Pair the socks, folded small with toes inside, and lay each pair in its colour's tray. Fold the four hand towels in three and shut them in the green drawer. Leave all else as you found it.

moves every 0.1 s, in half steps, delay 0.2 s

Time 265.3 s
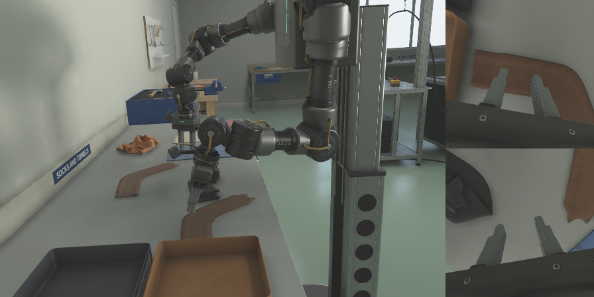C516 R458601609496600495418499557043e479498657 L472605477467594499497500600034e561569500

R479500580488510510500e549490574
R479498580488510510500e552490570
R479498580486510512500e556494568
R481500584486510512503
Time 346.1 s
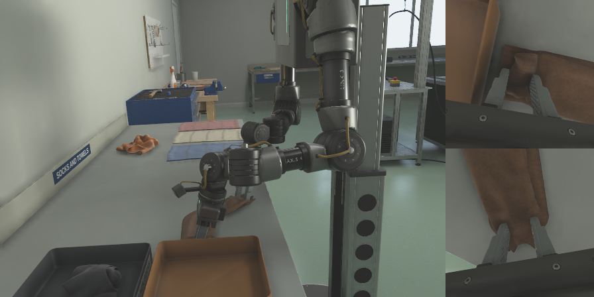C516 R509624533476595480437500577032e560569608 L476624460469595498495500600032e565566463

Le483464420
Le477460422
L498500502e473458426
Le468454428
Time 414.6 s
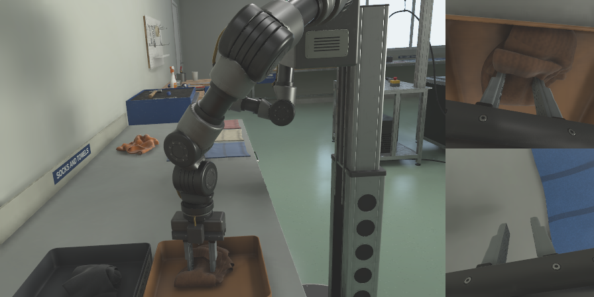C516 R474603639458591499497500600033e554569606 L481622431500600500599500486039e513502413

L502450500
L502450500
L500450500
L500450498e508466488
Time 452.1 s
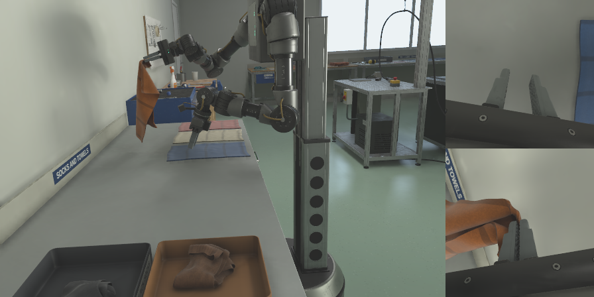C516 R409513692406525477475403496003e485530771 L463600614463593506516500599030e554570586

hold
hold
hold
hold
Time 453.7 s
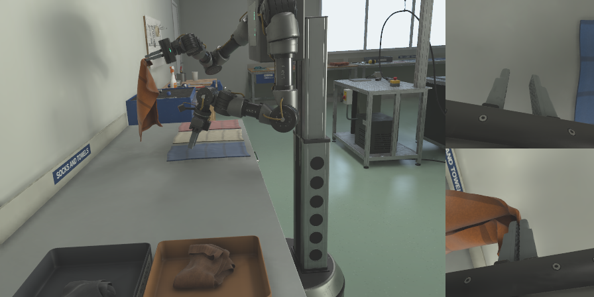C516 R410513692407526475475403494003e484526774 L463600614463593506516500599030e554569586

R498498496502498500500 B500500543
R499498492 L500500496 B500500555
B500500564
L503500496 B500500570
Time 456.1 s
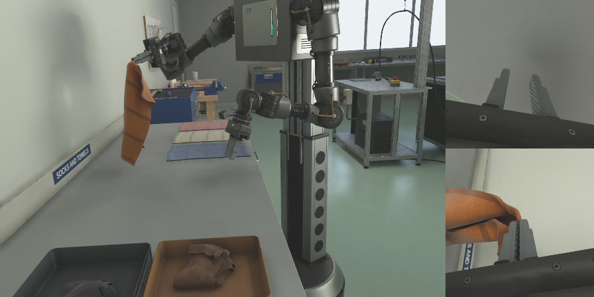C516 R415512607433526430482403481003e436525716 L500600567465593486463500593030e593569590

hold
hold
hold
hold
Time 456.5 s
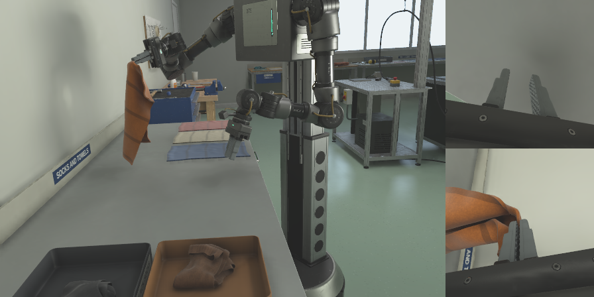C516 R415512607433526430482403481003e436525716 L500600567465593486463500593030e593569590

hold
hold
hold
hold
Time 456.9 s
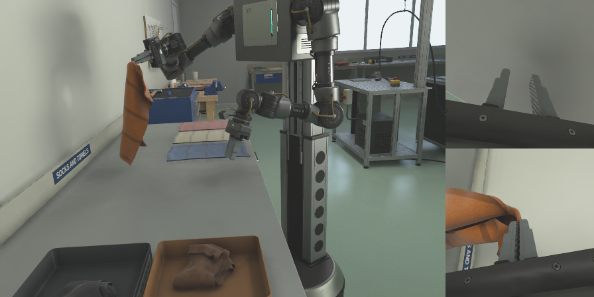C516 R415512607433526430482403481003e436525716 L500600567465593486463500593030e593569590

hold
hold
hold
hold
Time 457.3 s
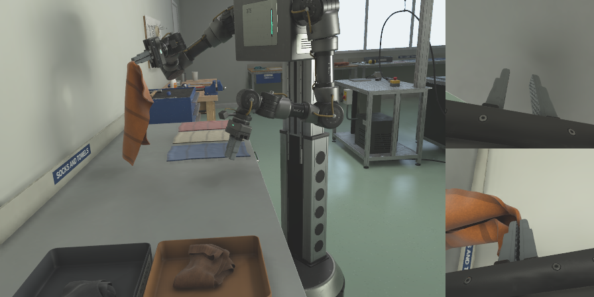C516 R415512607433526430482403481003e436525716 L500600567465593486463500593030e593569590

hold
hold
hold
hold
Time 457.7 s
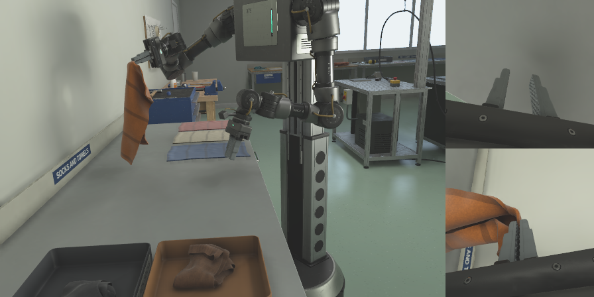C516 R415512607433526430482403481003e436525716 L500600567465593486463500593030e593569590

hold
hold
hold
hold
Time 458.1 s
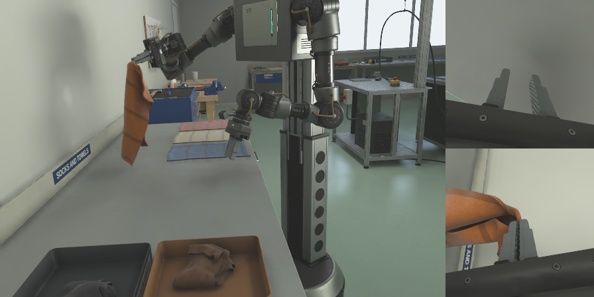C516 R415512607433526430482403481003e436525716 L500600567465593486463500593030e593569590

hold
hold
hold
hold
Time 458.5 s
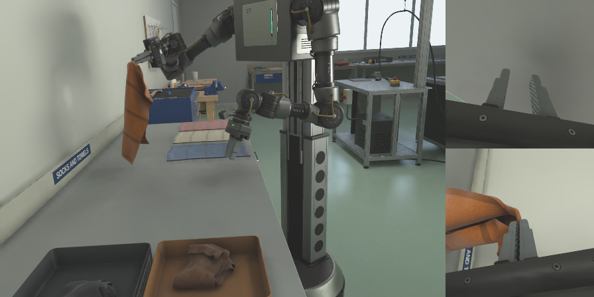C516 R415512607433526430482403481003e436525716 L500600567465593486463500593030e593569590

hold
hold
hold
hold
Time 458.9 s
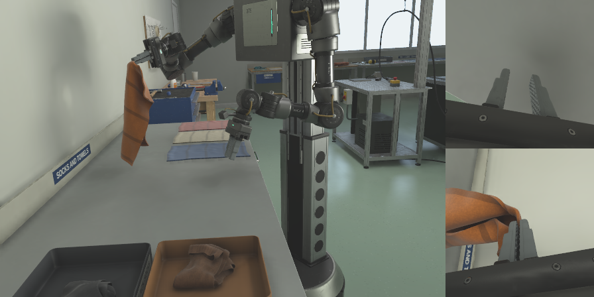C516 R415512607433526430482403481003e436525716 L500600567465593486463500593030e593569590

hold
hold
hold
hold
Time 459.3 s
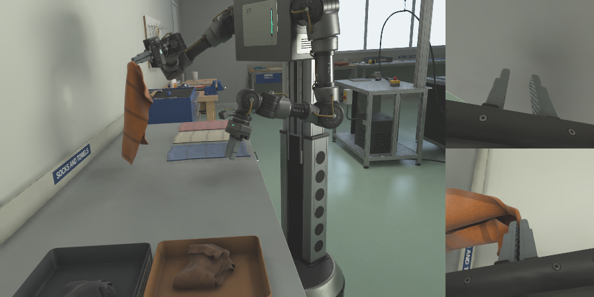C516 R415512607433526430482403481003e436525716 L500600567465593486463500593030e593569590

hold
hold
hold
hold
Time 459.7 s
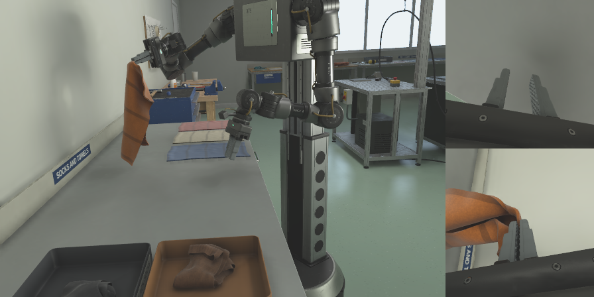C516 R415512607433526430482403481003e436525716 L500600567465593486463500593030e593569590

hold
hold
hold
hold
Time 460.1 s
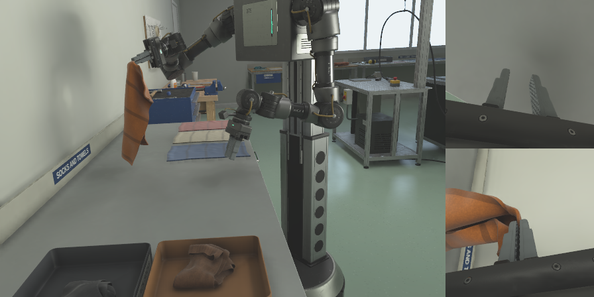C516 R415512607433526430482403481003e436525716 L500600567465593486463500593030e593569590

hold
hold
hold
hold
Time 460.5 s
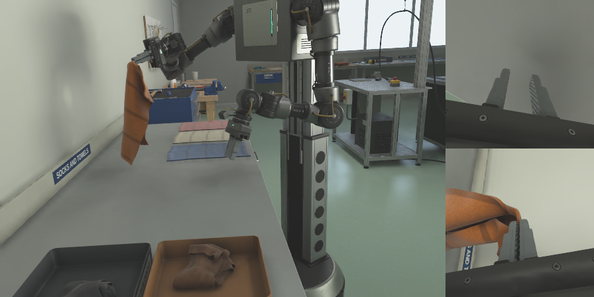C516 R415512607433526430482403481003e436525716 L500600567465593486463500593030e593569590

hold
hold
hold
hold
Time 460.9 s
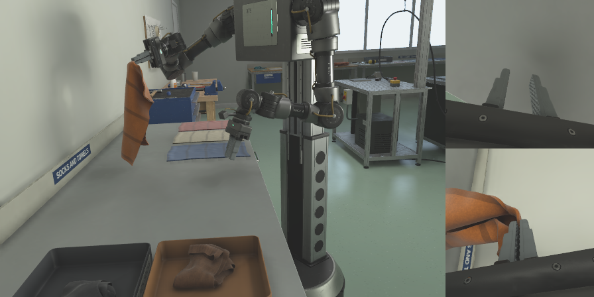C516 R415512607433526430482403481003e436525716 L500600567465593486463500593030e593569590

hold
hold
hold
hold
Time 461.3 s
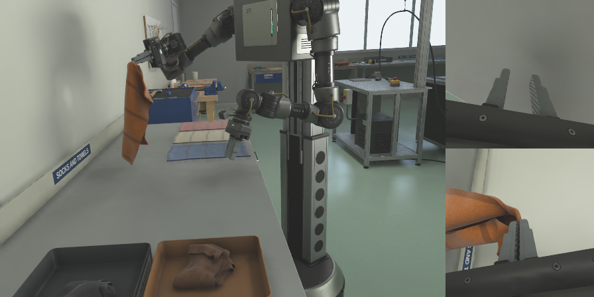C516 R415512607433526430482403481003e436525716 L500600567465593486463500593030e593569590

hold
hold
hold
hold
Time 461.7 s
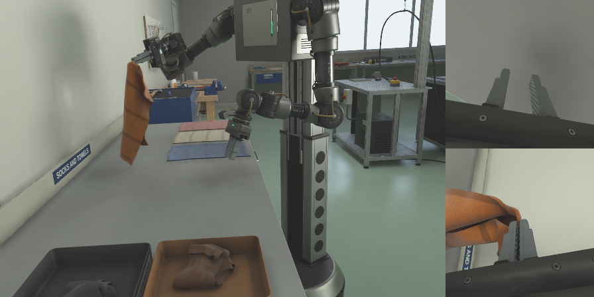C516 R415512607433526430482403481003e436525716 L500600567465593486463500593030e593569590

hold
hold
hold
hold
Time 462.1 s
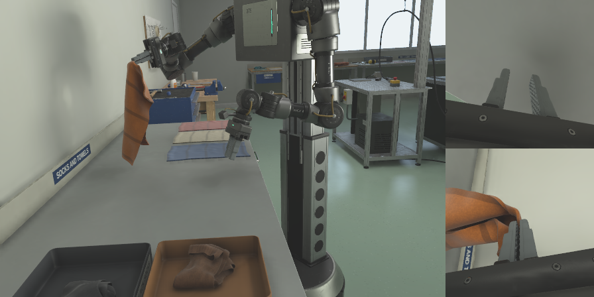C516 R415512607433526430482403481003e436525716 L500600567465593486463500593030e593569590

hold
L497498498499500502500
L477486492495502508500
L440464482488508521500
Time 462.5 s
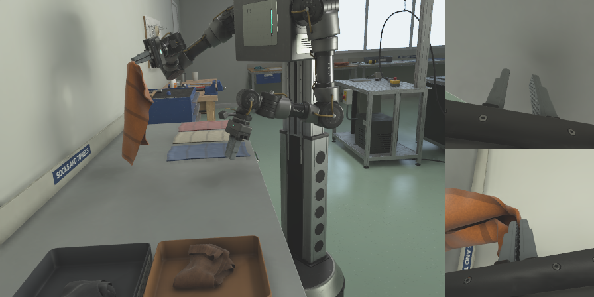C516 R415512607433526430482403481003e436525716 L500600567465593486463500593030e593569590

L399438475480514537500
L367412480478522552500e458486403
L357392495480530559500e454474381
L366384517489538560500e451464382
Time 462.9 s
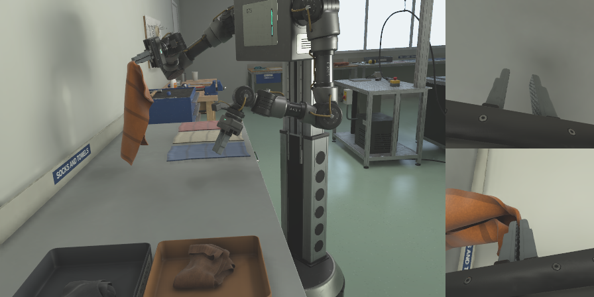C516 R415512608433526430482403481003e436525716 L486591564448583480469504595030e589569582

L394394538496544553500e455454382
L425414549501548542500e463446385
L456438548506544528500e472444400
L480462537506536516500e481452423
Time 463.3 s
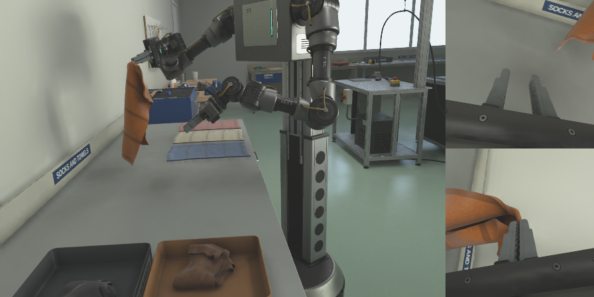C516 R415513607433526430482404481003e436525716 L463572566420559489489504599030e579562558

L495480523506524506500e490468450
L500492512503512502500e495484475
hold
hold
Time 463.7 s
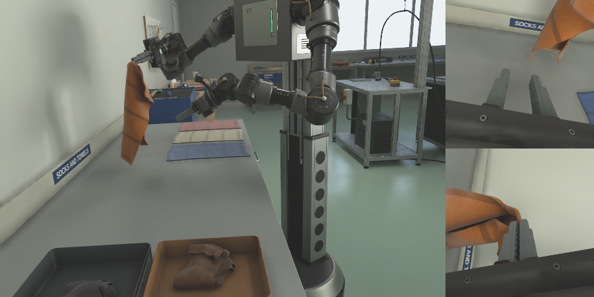C516 R415512607433526430482403481003e436525716 L457562574413547512514500599030e575553542

hold
hold
hold
hold
